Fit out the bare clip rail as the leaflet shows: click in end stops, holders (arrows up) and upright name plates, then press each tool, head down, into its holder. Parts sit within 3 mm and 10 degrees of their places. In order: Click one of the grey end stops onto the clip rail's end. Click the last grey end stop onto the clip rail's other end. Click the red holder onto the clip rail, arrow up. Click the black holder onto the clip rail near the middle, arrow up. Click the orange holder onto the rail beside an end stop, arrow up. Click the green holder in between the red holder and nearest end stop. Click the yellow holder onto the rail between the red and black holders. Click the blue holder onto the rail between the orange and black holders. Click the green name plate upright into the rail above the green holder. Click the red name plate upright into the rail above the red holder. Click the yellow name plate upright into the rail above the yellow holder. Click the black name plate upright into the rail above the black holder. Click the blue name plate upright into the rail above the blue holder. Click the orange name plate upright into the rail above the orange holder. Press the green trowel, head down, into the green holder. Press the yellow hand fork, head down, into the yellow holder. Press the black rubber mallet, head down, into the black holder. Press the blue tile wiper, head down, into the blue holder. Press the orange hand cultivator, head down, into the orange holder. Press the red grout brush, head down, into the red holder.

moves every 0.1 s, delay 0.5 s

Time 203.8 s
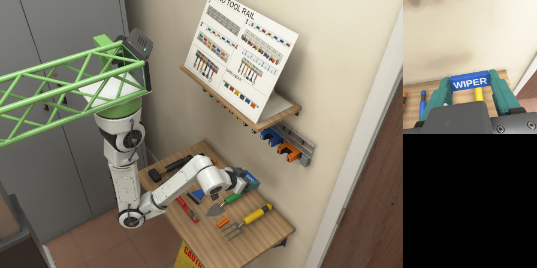C543 R548768478568551552560502420059e437785450

R516460531511500484500
R521462533511500484500
R522471530510500487500
R520485522506500492500
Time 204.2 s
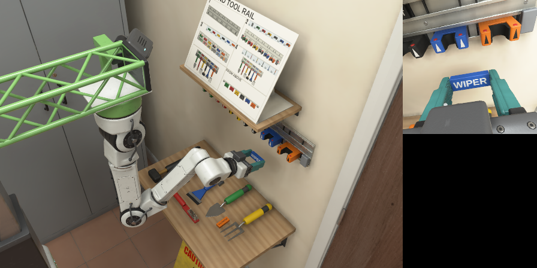C543 R552751489577526558560501420059e438785452

R514495512
R506499505501500499500
R501500500
hold
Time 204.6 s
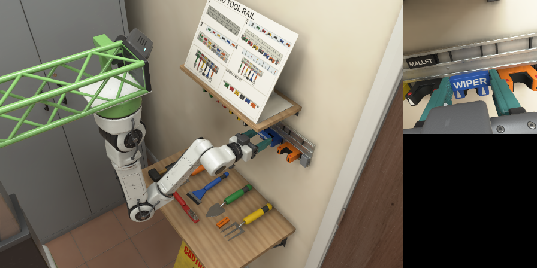C543 R559734502580499561561499420059e445786458

hold
R504500502
R508500504
R509500505
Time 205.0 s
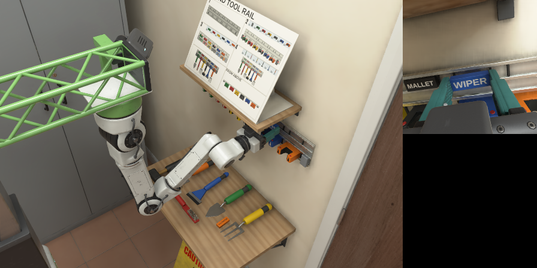C543 R566730508579489560561499420059e450785464

R507501504
R505502501
R503503499499500501500
R502502499497502504500
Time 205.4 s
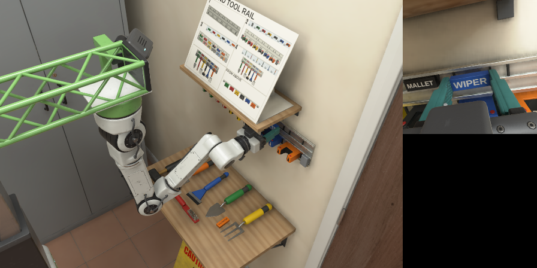C543 R566730508579489560561500420059e450785464

R503501500495503507500
R503501501495503507500
R502500501497502505500
hold
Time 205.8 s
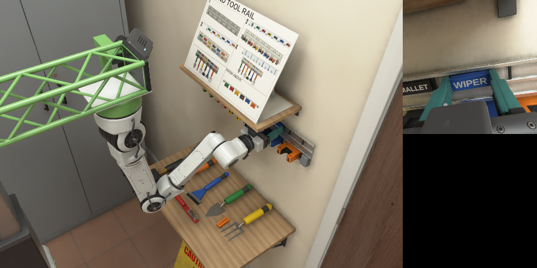C543 R569731510579489560561500420059e453785466

R501500500499501501500
hold
hold
hold
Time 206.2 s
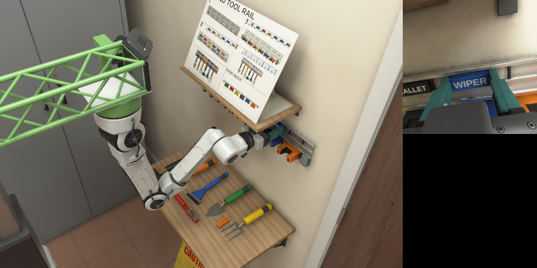C543 R570731510581499558558500419059e456784470

R503500501
R505500503
R506500504
R507500505
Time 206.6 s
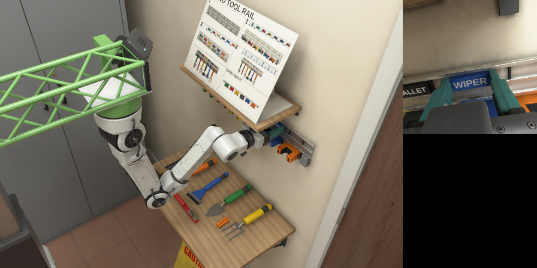C543 R570731510582501558558500418059e456784470

R508500505
R507500504
R504500502
R501500500
hold
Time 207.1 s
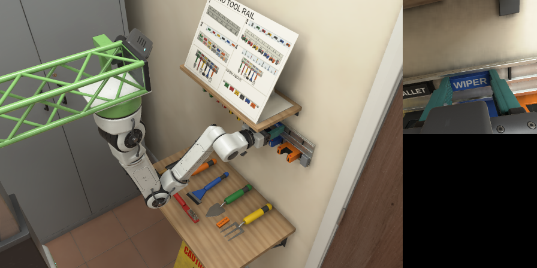C543 R570730510582501558558500418059e457783471

R501500500
hold
hold
R500500500
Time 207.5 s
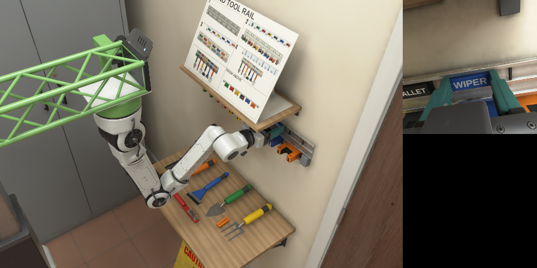C543 R570730510582500557557500418059e457783471

hold
hold
hold
R500500500500500500500
hold
hold
hold
R500500500500500500515
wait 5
R497500498499500500500
R489503492495500501500
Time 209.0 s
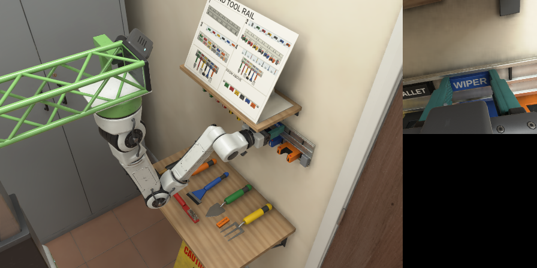C543 R570731510582500557557500418061e456783470

R480509484490500501500
R473522479482499502500
R470536478475497503500
R471543480471495504500
